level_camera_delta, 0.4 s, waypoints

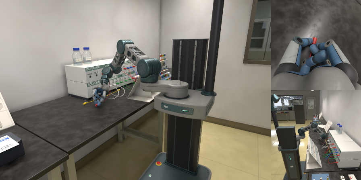R -281 429 1119, -23 71 -66, -78 27 57, 0, tips 0 -26 161, 3 0 151, 0 -13 138, 23 0 98. Base. Camera 1250, -1 29 96, 100 2 0

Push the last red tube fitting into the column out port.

R527363559500549500500t500530485i486500490m500507506r500500500 B500500500
